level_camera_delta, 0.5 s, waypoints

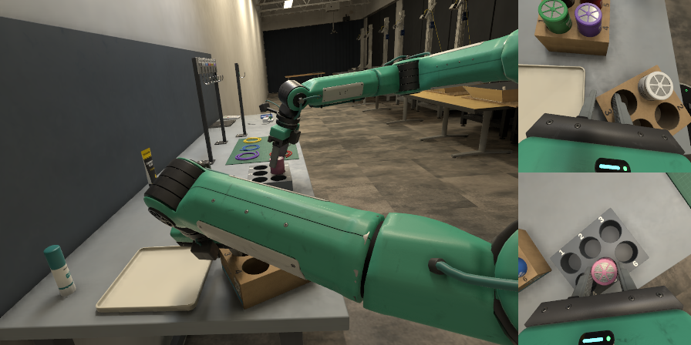R 27 278 877, -29 94 17, 49 0 87, 44. L -93 317 471, 13 83 54, 97 0 -23, 31. Camera 358, -3 33 94, 99 10 0

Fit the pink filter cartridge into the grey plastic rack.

R501517500500500500490 L500502500500500500490
